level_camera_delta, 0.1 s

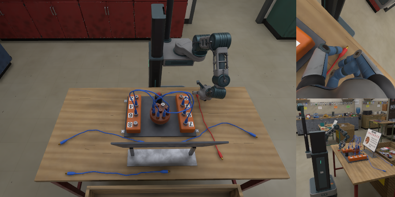R 379 941 800, -10 76 64, 100 9 5, 24, tips 0 -27 158, -15 0 130, 0 16 158, 23 0 97. Base. Camera 990, 0 78 62, 100 0 0

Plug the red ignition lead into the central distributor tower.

R499523509501503501501t500500499i498500498m500500499r501500502 B500500500
